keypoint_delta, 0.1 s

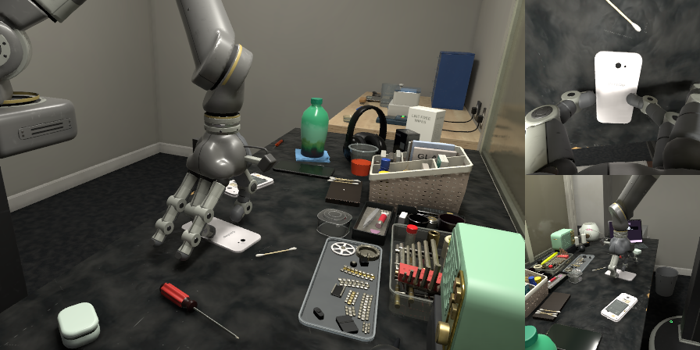R -62 323 614, 0 100 0, -58 0 -81, 49, tips 0 -39 164, 30 125 157, 0 33 167, -30 125 157. Camera 1089, 1 34 94, 100 -4 0

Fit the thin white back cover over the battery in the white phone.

R499495499509500515490500487t500494507i500500500m500512507r500500501
